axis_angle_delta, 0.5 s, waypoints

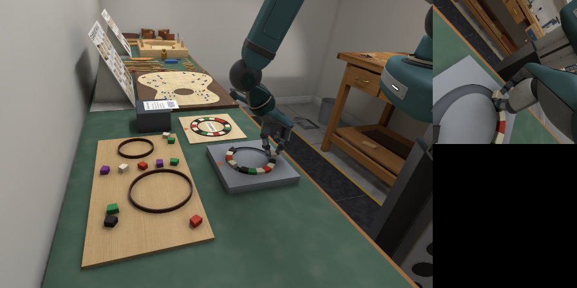R 388 128 54, -6 14 -99, -83 -56 -4, 6, tips 16 31 124, 16 59 125, 6 44 65. Base. Camera 376 767 429, 23 -83 -51, -95 -31 6

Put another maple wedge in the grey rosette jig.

position: -0.5 1.2 -0.7; rotation: -0.61 -0.77 0.19 1.6; gripper: 0.0; thumb: 0.1 0.7 -0.2; index: 0.1 -0.6 -0.2; middle: 0.0 0.0 0.0
base: 0.0 0.0 0.0
